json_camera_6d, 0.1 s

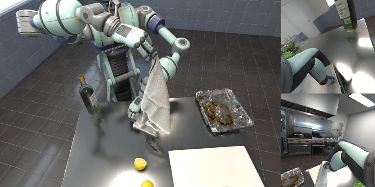R 38 -132 573, 60 51 62, 57 28 -77, 0, tips 16 39 125, 22 50 126, 6 48 126, -12 47 122. L -27 124 1008, 6 69 73, 75 -51 42, 45, tips 15 -16 124, 21 -77 126, 4 -76 125, -12 -77 122. Camera 842, -5 -69 -72
{"right": {"position": [0.038, -0.132, 0.573], "rotation": [0.564, -0.817, 0.121, 0.568, 0.278, -0.774], "gripper": 0.000, "thumb": [0.016, 0.039, 0.125], "index": [0.022, 0.050, 0.126], "middle": [0.006, 0.048, 0.126], "ring": [-0.012, 0.047, 0.122]}, "left": {"position": [-0.027, 0.124, 1.008], "rotation": [-0.657, -0.522, 0.544, 0.751, -0.508, 0.421], "gripper": 0.045, "thumb": [0.015, -0.016, 0.124], "index": [0.021, -0.077, 0.126], "middle": [0.004, -0.076, 0.125], "ring": [-0.012, -0.077, 0.122]}}

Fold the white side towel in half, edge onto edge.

{"right": {"position": [0.038, -0.132, 0.573], "rotation": [0.564, -0.817, 0.121, 0.568, 0.278, -0.775], "gripper": 0.000, "thumb": [0.020, 0.074, 0.106], "index": [0.018, 0.030, 0.115], "middle": [0.006, 0.037, 0.119], "ring": [-0.012, 0.047, 0.122]}, "left": {"position": [-0.027, 0.124, 1.008], "rotation": [-0.657, -0.522, 0.544, 0.751, -0.508, 0.421], "gripper": 0.045, "thumb": [0.015, -0.016, 0.124], "index": [0.021, -0.078, 0.126], "middle": [0.004, -0.077, 0.125], "ring": [-0.012, -0.077, 0.122]}}
